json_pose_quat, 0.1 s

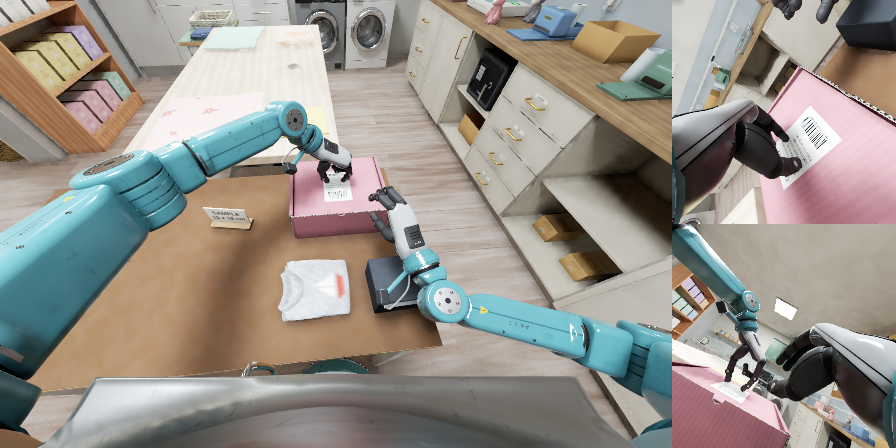R 452 -86 986, 81 39 -44, 46 4 89, 26, tips 15 26 125, 21 67 125, 4 67 126. L 606 1 926, 21 3 -98, -10 100 1, 18, tips 15 -24 124, 16 -69 125, 6 -43 74. Base. Head 0 54. Camera 137 0 1364, 58 0 -81, 0 -100 0
{"right": {"position": [0.452, -0.086, 0.986], "rotation": [0.247, 0.509, 0.677, 0.470], "gripper": 0.026, "thumb": [0.015, 0.026, 0.125], "index": [0.021, 0.067, 0.125], "middle": [0.004, 0.067, 0.126]}, "left": {"position": [0.606, 0.001, 0.926], "rotation": [0.105, -0.048, 0.993, 0.009], "gripper": 0.018, "thumb": [0.015, -0.024, 0.124], "index": [0.016, -0.069, 0.125], "middle": [0.006, -0.043, 0.074]}, "base": [0.000, 0.000, 0.000], "head": [-0.001, 0.949]}

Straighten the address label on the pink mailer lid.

{"right": {"position": [0.431, -0.116, 0.995], "rotation": [0.245, 0.507, 0.676, 0.475], "thumb": [0.015, 0.027, 0.124], "middle": [0.004, 0.068, 0.126]}, "left": {"position": [0.602, 0.001, 0.922], "rotation": [0.105, -0.049, 0.993, 0.008], "index": [0.015, -0.069, 0.125], "middle": [0.006, -0.043, 0.075]}}
